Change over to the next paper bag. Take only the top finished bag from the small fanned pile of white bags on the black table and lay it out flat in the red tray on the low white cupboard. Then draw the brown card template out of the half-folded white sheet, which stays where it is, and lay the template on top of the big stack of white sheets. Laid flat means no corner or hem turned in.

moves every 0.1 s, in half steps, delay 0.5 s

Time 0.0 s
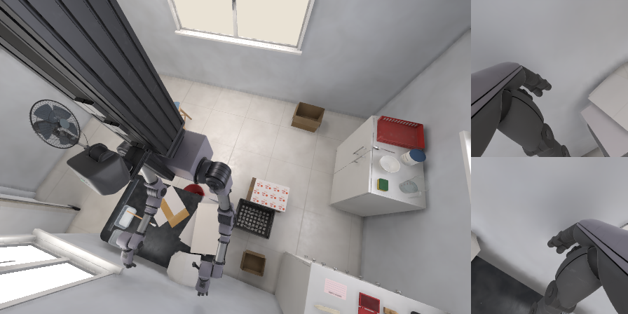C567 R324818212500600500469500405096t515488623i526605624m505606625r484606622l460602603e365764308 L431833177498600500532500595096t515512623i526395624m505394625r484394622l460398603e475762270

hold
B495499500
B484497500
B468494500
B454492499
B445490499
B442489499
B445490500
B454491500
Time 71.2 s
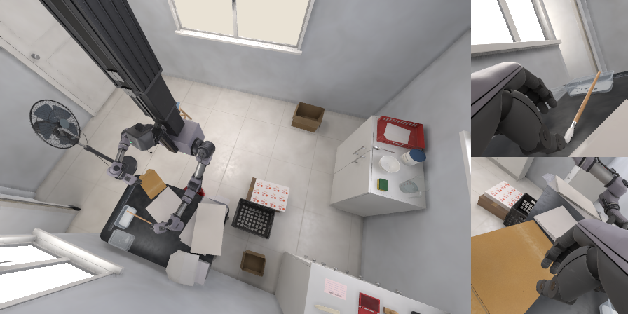C567 R269861347508600495591491460017t515531625i522563625m505563625r489540566l473538560e260808436 L324866262436576513575559530036t513482625i522430626m505431625r489460566l473462560e403831332

R535442428494514490500m500501500 L597494512487478494500
R535442431495514492500t500497500i500503500m500503500 L592506515483472492500t500502500i500498500m500499500
R533442429495516492500t500499500i500501500m500501500 L590510515482470490500t500501500i500499500
R533442429494516490500t500497500i500503500m500503500 L586512512482470490500t500503500i500498500m500498500
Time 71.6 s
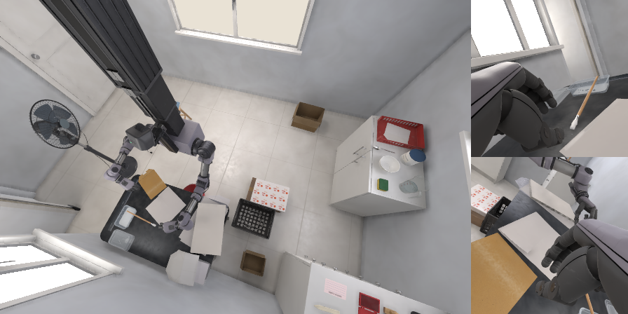C567 R276849332514598490585483451021t515529625i522565625m505565625r489540566l473538560e263815426 L346858263436576512575559530030t515476624i522430626m505431625r489460566l473462560e417840339

R532446435494514490500 L586512512482470490500t500501500i500499500m500499500
R521464458497510495500 L587514514482468490500t500503500i500497500m500497500
R509488485499504498500 L581514513483472492500
L550510509490482495500
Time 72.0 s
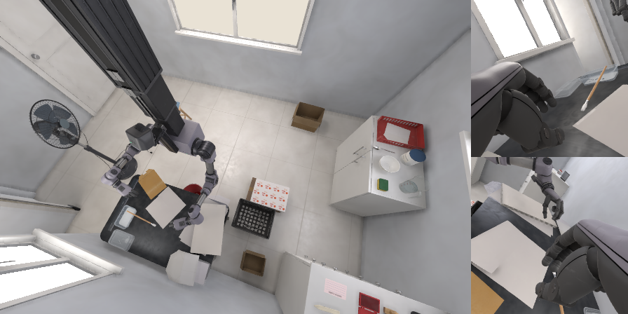C567 R284836317520597485578475443026t515526625i522567625m505567625r489540566l473538560e268824412 L366857265439579495573558536034t515477624i523429626m505429625r489460566l473462560e433847349

L518504503
hold
hold
hold
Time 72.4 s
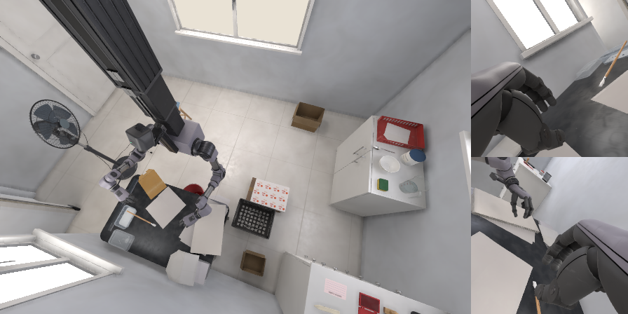C567 R289827306523595480571469437030t515524625i523570625m505570625r489540566l473538560e275828397 L384859267449581472568558545038t515479624i523427626m505427625r489460566l473462560e447850364

hold
L500502500
R498500501
hold
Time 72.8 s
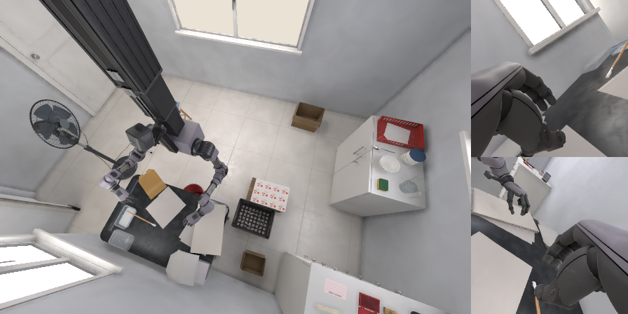C567 R289827306523595480571469437031t515524625i523570625m505570625r489540566l473538560e275829397 L389860267452581467566559546040t515481624i523425626m505425626r489460566l473462560e452849369

hold
L500502500
hold
R515520493502496503500
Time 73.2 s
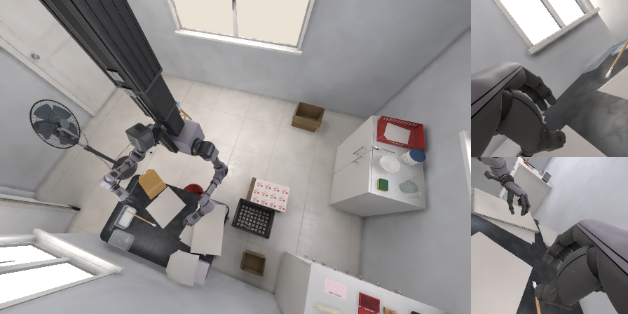C567 R289827306523595480572469437031t515524625i523570625m505570625r489540566l473538560e275829397 L389860267452581467566559546040t515481624i523425626m505425626r489460566l473462560e452849369

R540556484505490508500
R562584475506484510500
R570596472507482512500
R567592475509480514500
R565590476510480515500
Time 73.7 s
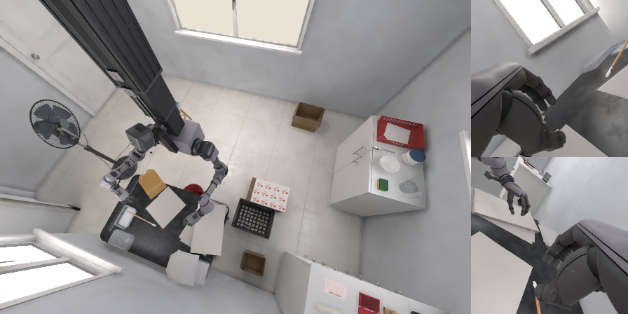C567 R289827306523595480572469437031t515524625i523570625m505570625r489540566l473538560e275828398 L389860267452581467566559546040t515481624i523425626m505425626r489460566l473462560e452849369

R566590473510482515500
R568594473508482516500
R567592475507482515500
R565592476509482514500
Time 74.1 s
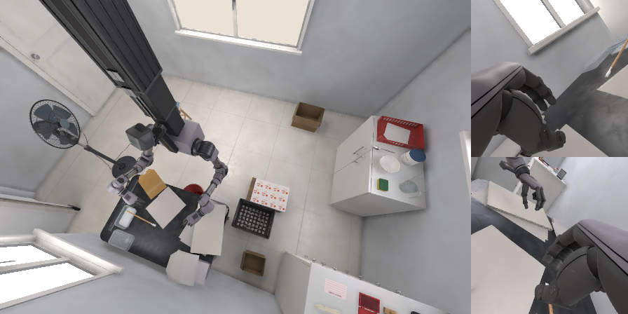C567 R301845302518597487580478445031t515524625i523570625m505570625r489540566l473538560e300840384 L389860267452581467566559546040t515481624i523425626m505425626r489460566l473462560e452850369

R549580481507486512500 L500500500
R527562490
R508546497499498503500
R498530501
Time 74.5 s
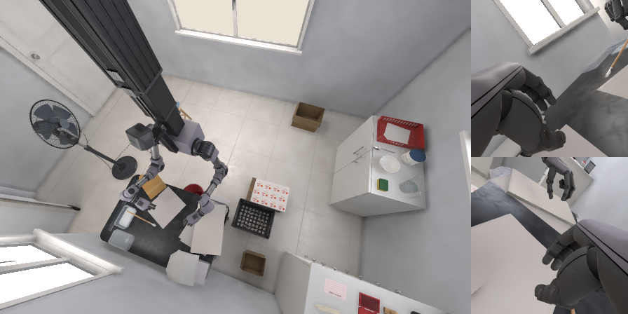C567 R312861297510599494588488453031t515524625i523570625m505570625r489540566l473538560e318842377 L389860267452581467566559546040t515481624i523425626m505425626r489460566l473462560e452850369

R497516499
R499512498
R501510502500502500500
R502506506500508500500
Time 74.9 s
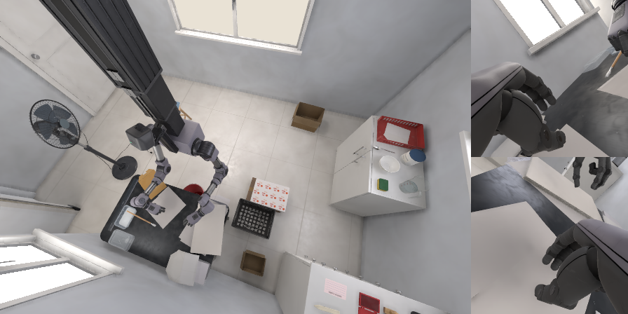C567 R323878294504600499592496462031t515524625i523570625m505570625r489540566l473538560e331840371 L389860267452581467566559546040t515481624i523425626m505425626r489460566l473462560e452849369

R504506510500512500500
R505506511500514500500
R503506512500514500500
R503506512501514497500t502499500
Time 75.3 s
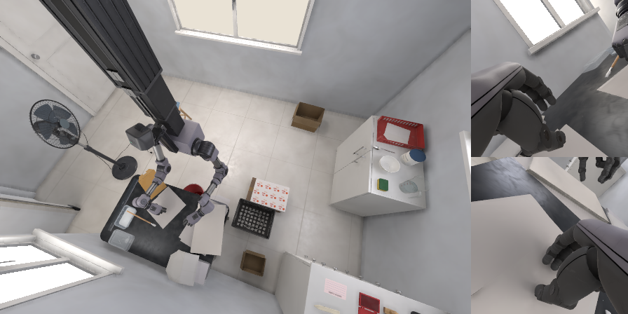C567 R323882293503600499593496462031t515524625i523570625m505570625r489540566l473538560e331841372 L389860267452581467566559546040t515481624i523425626m505425626r489460566l473462560e452849369

R504506510501512497500
R503506508
R503502505t503498501
R502494503
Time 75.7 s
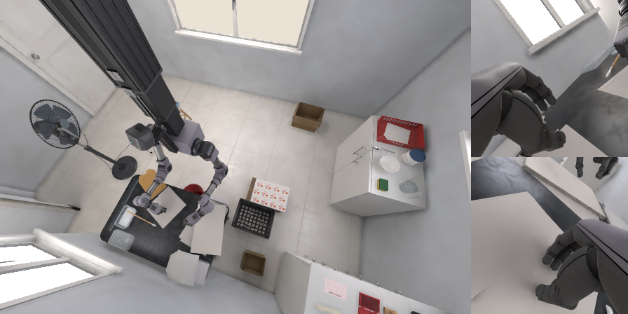C567 R323883294502600498590497456030t514525624i523570625m505570625r489540566l473538560e332842375 L389860267452581467566559546040t515481624i523425626m505425626r489460566l473462560e452849369

R502484503
R500472500t500499500
R500456500500500500500t499501500
R499438498
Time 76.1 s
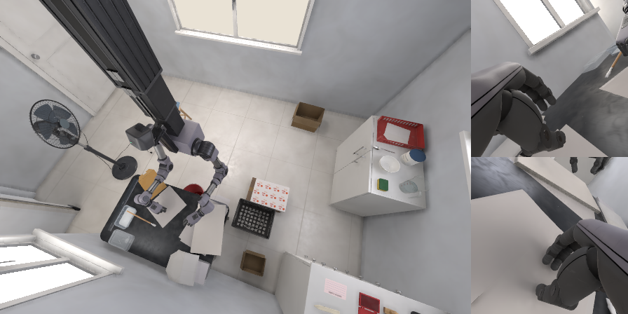C567 R323883295503600498586497449029t514525624i523570625m505570625r489540566l473538560e334843377 L389860267452581467566559546040t515481624i523425626m505425626r489460566l473462560e452849369

R488426503499502498500t499501500
R466422510496504493500
R444420516494508490500
R433420521493510488500
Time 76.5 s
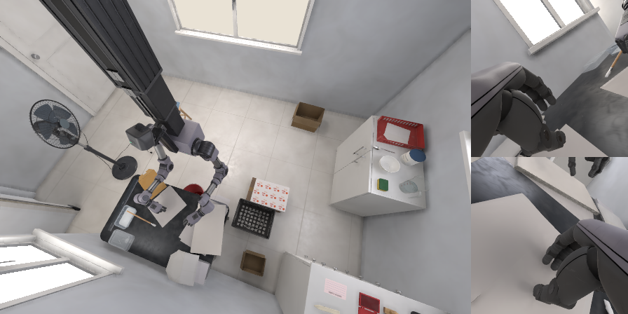C567 R323880296503600498586496449031t517523625i523570625m505570625r489540566l473538560e334843377 L389860267452581467566559546040t515481624i523425626m505425626r489460566l473462560e452849369

R431420522491510486500
R431420522490510485500
R428418524490512485500
R428418524490512485500
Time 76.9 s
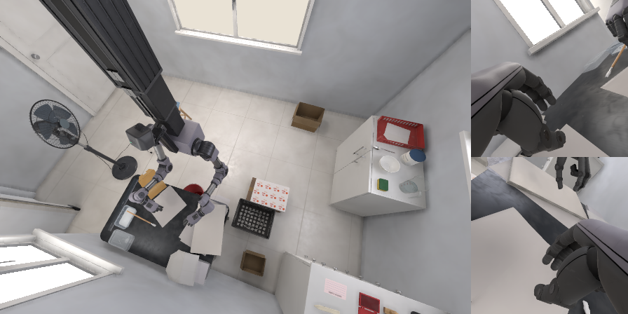C567 R321865297505600496585494448030t515524625i523570625m505570625r489540566l473538560e331843376 L389860267452581467566559546040t515481624i523425626m505425626r489460566l473462560e452849369

R428418521490510485500
R430420520490510485500
R442434517493510488500
R472468508
